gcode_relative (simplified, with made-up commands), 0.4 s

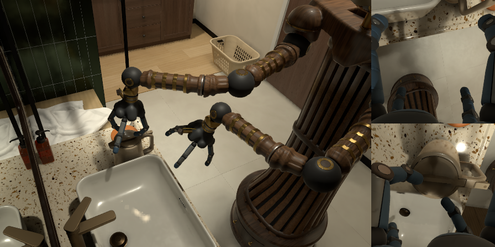R 900 -325 213, 13 1 -99, -74 66 -9, 55, tips 0 -38 170, 142 0 161, 0 37 168, -142 0 161. L 684 -156 173, 24 -32 -91, 53 -74 41, 195, tips 0 110 179, 110 0 179, 0 -110 179, -110 0 179. Camera 1207 619 1188, -40 -62 -68, -87 48 7

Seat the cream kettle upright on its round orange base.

T1 G91 G1 X0.0 Y0.1 Z0.0 A0.0 B0.0 C0.0 S195.4
T1 M100 (thumb) 0.0 -53.8 2.0
T1 M100 (index) -23.6 0.0 11.8
T1 M100 (middle) -0.1 56.7 2.9
T1 M100 (ring) 24.0 0.0 12.2
